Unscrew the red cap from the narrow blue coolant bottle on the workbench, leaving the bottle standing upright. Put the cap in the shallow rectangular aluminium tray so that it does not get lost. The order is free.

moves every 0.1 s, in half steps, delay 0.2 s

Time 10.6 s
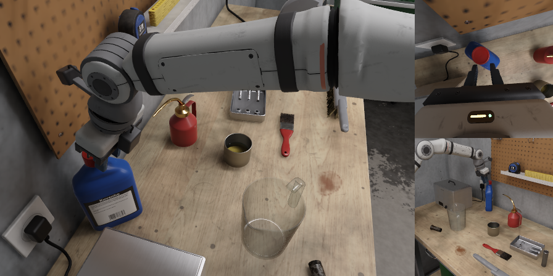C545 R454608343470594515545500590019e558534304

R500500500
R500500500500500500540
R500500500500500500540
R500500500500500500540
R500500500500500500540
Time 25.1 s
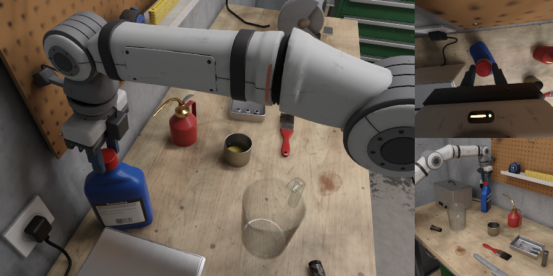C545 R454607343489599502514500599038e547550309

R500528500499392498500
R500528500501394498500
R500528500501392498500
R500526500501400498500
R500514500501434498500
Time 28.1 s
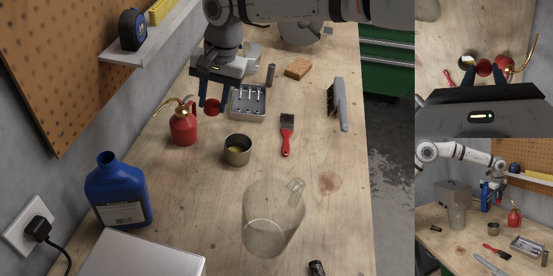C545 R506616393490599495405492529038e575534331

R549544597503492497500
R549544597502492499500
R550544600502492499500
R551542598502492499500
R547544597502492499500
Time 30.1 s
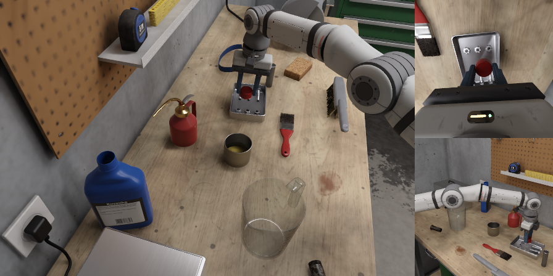C545 R532650446494600497402494517038e579581366

R500530500
R500520500
R500510500
hold
hold
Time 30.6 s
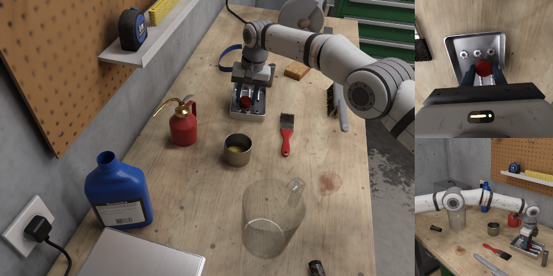C545 R532657446494600497402494517038e579584366

R502502501500500500510
R502502501500500500508
hold
hold
R500498500
hold
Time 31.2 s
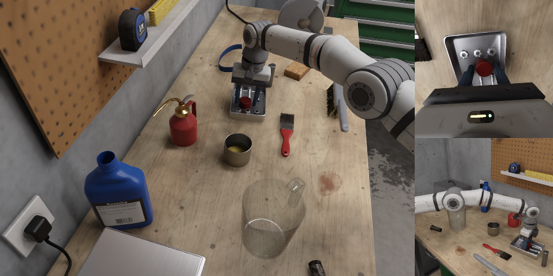C545 R532657446494600497402494517046e579584367

R500490500
R500474500
R503452497
R507434491
R512422481500500500531
R520420466
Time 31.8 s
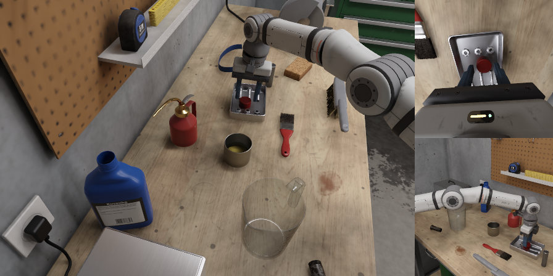C545 R532649445494600497402494517046e580579365

R522426460
R521438464
R513460477
R505482489
R501496496
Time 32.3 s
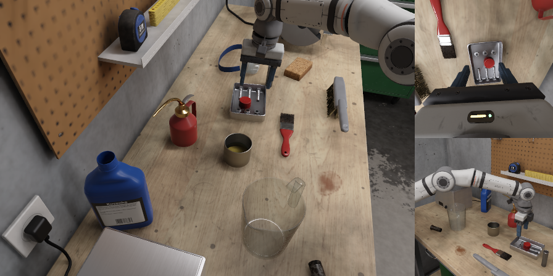C545 R537633437493600498402494517076e584557358

hold
hold
hold
hold
hold
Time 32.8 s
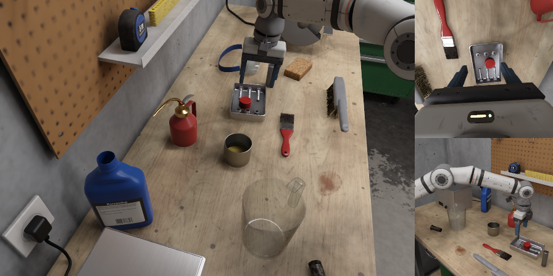C545 R537632437494600497402494517077e584557358

hold
hold
hold
hold
hold
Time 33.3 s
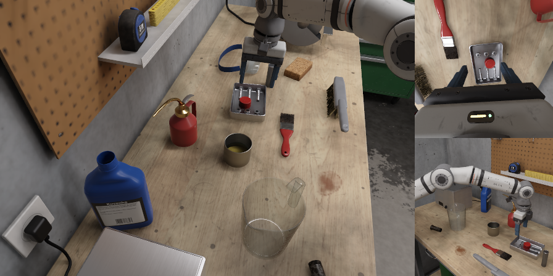C545 R537632437494600497402494517077e584557358

done
